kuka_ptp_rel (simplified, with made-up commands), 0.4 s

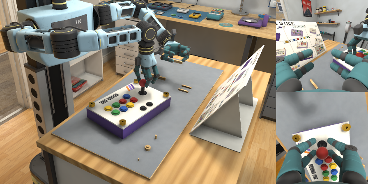R joints 99 -1 -92 68 -80 86 -97, 484 88 120, 2 8 -100, 97 -24 0, 27, tips 18 -22 132, 19 21 131, -19 23 132, -19 -23 132. L joints 100 93 -118 118 -148 -17 -44, 529 269 178, 78 -63 -7, -63 -78 1, 39, tips 18 28 112, 19 -28 112, -19 -27 112, -19 27 112. Torso joints 652. Base. Camera 1082 -743 679, -52 68 -52, 78 63 3

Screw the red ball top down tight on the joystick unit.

R: PTP_REL {A1 3.08, A2 -0.55, A3 -4.40, A4 -0.18, A5 0.84, A6 -1.05, A7 49.18}
R: GRIP(24.9)
R: SET_thumb({thumb_x 0.0, thumb_y 1.4, thumb_z -0.1})
R: SET_index({index_x 0.0, index_y -1.1, index_z 0.5})
R: SET_middle({middle_x 0.0, middle_y -1.8, middle_z -1.0})
R: SET_ring({ring_x 0.0, ring_y 1.9, ring_z -0.8})
L: PTP_REL {A1 -0.01, A2 -0.04, A3 -0.17, A4 -0.07, A5 0.38, A6 -0.13, A7 -0.46}
L: GRIP(38.9)
SET_torso({t1 0.9})
